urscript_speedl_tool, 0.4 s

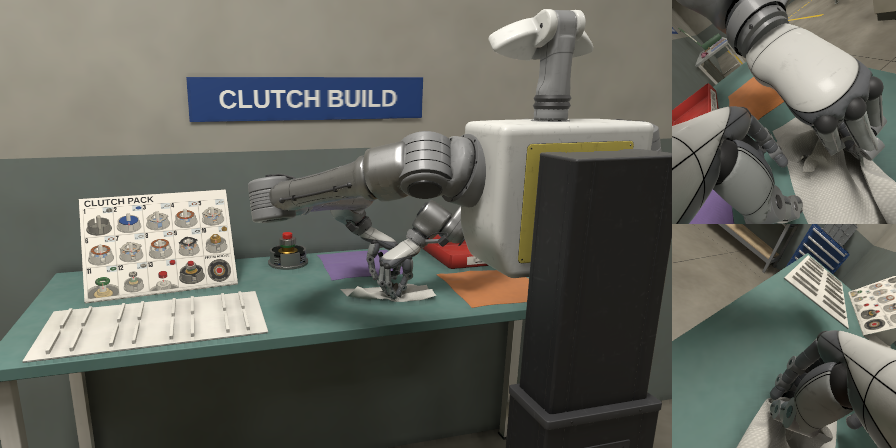R 164 541 1343, 0 100 0, -97 1 -24, 0, tips 18 44 133, 25 60 135, 6 59 135, -11 46 60. L 141 523 1435, 2 100 -7, -100 2 -7, 22, tips 14 -24 134, 17 -78 135, 7 -47 80, -11 -43 72. Base. Camera 564, 0 25 97, 100 0 0

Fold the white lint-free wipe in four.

speedl(in_tool([0.000, 0.000, 0.000, 0.00, 0.00, 0.00]), a=5) # right
rq_move(255) # right
set_thumb([0.000, 0.000, 0.000]) # right
set_index([0.000, 0.000, 0.000]) # right
set_middle([0.000, 0.000, 0.000]) # right
set_ring([0.000, 0.000, 0.000]) # right
speedl(in_tool([-0.001, 0.001, 0.010, 0.00, 0.00, 0.00]), a=5) # left
rq_move(201) # left
set_thumb([0.000, 0.000, 0.000]) # left
set_index([0.000, 0.000, 0.000]) # left
set_middle([0.000, 0.000, 0.000]) # left
set_ring([0.000, 0.000, 0.000]) # left
set_base([0.000, 0.000, 0.000])
